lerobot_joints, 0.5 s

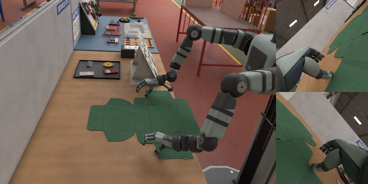R joints 99 15 0 86 -39 48 -43, 632 -210 31, 55 12 -82, 81 16 57, 51, tips 12 6 104, 18 69 106, 3 70 105, -10 71 102. L joints 94 13 -21 74 -63 42 -42, 623 247 31, 52 -23 -82, -75 34 -57, 50, tips 13 -7 105, 18 -69 106, 3 -70 105, -10 -71 102. Torso joints 785. Base. Camera 769 1041 747, -8 -87 -49, -100 5 7
{"right_j1.pos": 99.2, "right_j2.pos": 15.5, "right_j3.pos": 0.2, "right_j4.pos": 86.0, "right_j5.pos": -39.2, "right_j6.pos": 48.4, "right_j7.pos": -42.8, "right_grip.pos": 63, "right_thumb_x.pos": 11.7, "right_thumb_y.pos": 6.5, "right_thumb_z.pos": 104.4, "right_index_x.pos": 17.6, "right_index_y.pos": 69.3, "right_index_z.pos": 105.6, "right_middle_x.pos": 3.4, "right_middle_y.pos": 70.3, "right_middle_z.pos": 105.4, "right_ring_x.pos": -10.4, "right_ring_y.pos": 70.6, "right_ring_z.pos": 102.3, "left_j1.pos": 93.9, "left_j2.pos": 12.8, "left_j3.pos": -20.6, "left_j4.pos": 74.5, "left_j5.pos": -63.0, "left_j6.pos": 42.4, "left_j7.pos": -42.3, "left_grip.pos": 62, "left_thumb_x.pos": 13.1, "left_thumb_y.pos": -6.9, "left_thumb_z.pos": 104.7, "left_index_x.pos": 17.6, "left_index_y.pos": -69.4, "left_index_z.pos": 105.6, "left_middle_x.pos": 3.5, "left_middle_y.pos": -70.2, "left_middle_z.pos": 105.3, "left_ring_x.pos": -10.4, "left_ring_y.pos": -70.8, "left_ring_z.pos": 102.2, "t1.pos": 784.5, "forward.pos": 0.0, "left.pos": 0.0, "turn_left.pos": 0.0}

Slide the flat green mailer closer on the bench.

{"right_j1.pos": 98.0, "right_j2.pos": 15.4, "right_j3.pos": 1.0, "right_j4.pos": 83.8, "right_j5.pos": -37.5, "right_j6.pos": 47.1, "right_j7.pos": -41.5, "right_grip.pos": 69, "right_thumb_x.pos": 12.7, "right_thumb_y.pos": 0.7, "right_thumb_z.pos": 104.3, "right_index_x.pos": 17.6, "right_index_y.pos": 69.0, "right_index_z.pos": 105.7, "right_middle_x.pos": 3.4, "right_middle_y.pos": 70.5, "right_middle_z.pos": 105.3, "right_ring_x.pos": -10.4, "right_ring_y.pos": 70.5, "right_ring_z.pos": 102.2, "left_j1.pos": 92.9, "left_j2.pos": 12.8, "left_j3.pos": -19.8, "left_j4.pos": 72.2, "left_j5.pos": -60.9, "left_j6.pos": 41.4, "left_j7.pos": -40.3, "left_grip.pos": 70, "left_thumb_x.pos": 12.4, "left_thumb_y.pos": -0.6, "left_thumb_z.pos": 104.3, "left_index_x.pos": 17.6, "left_index_y.pos": -69.0, "left_index_z.pos": 105.7, "left_middle_x.pos": 3.4, "left_middle_y.pos": -70.4, "left_middle_z.pos": 105.3, "left_ring_x.pos": -10.4, "left_ring_y.pos": -70.8, "left_ring_z.pos": 102.2, "t1.pos": 784.3, "forward.pos": -61.7, "left.pos": 7.5, "turn_left.pos": 0.0}
